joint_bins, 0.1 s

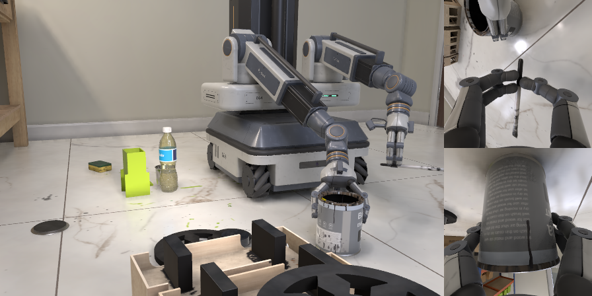R joints -12 59 105 -60 -35 -5, 648 -161 87, 65 -36 -67, 49 87 0, 101, tips 0 -61 146, 12 57 147, -12 56 147. L joints -7 76 72 23 -51 -48, 617 26 190, 38 -35 -85, -61 60 -52, 1, tips 0 11 130, 12 -7 131, -12 -8 131. Torso joints 12. Camera 1467 -764 454, -93 32 -20, 33 94 0

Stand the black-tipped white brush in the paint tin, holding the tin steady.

128 128 128 128 128 128 174 128 128 128 128 128 128 128 128 128 128 130 127 138 129 134 0 128 128 128 128 128 128 128 128 128 128
